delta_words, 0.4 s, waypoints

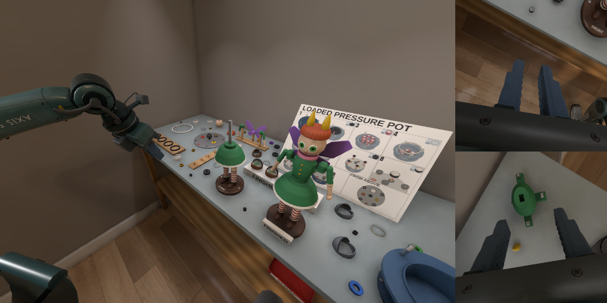R 776 338 220, 50 87 3, 3 2 -100, 52. L -215 254 381, 20 91 37, 88 0 -47, 18. Base. Camera 1199, 0 54 84, 100 0 0

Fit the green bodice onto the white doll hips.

R down 17 away 4 ccw 1 open 19 B500500500
